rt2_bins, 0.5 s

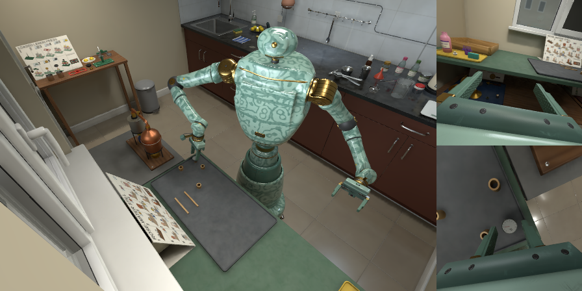R 342 -317 62, 19 -12 -97, -53 -85 0, 52. L 289 498 86, 95 -31 -7, -31 -95 -5, 110. Base. Camera 1118 285 1058, -63 -36 -69, -48 88 -2

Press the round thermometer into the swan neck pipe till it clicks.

0 129 128 104 128 128 128 135 128 128 128 128 128 128 0 128 128 128
